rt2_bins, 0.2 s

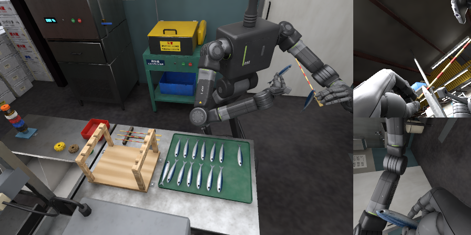R 212 56 291, -74 59 34, 25 70 -67, 8, tips 16 30 124, 16 61 126, 6 45 63, -10 43 56, -22 42 51. L 454 16 332, -38 -91 -17, 1 19 -98, 0, tips 18 -44 123, 21 -57 126, 5 -54 125, -12 -51 121, -27 -51 110. Base. Camera 834 -751 876, -69 26 -68, 41 91 -7

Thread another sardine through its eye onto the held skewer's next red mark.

0 129 128 128 127 129 128 255 128 128 128 128 128 128 128 128 128 128 128 128 128 128 128 128 128 127 126 121 127 255 127 128 128 128 128 128 128 128 128 128 128 128 128 128 128 128 128 128
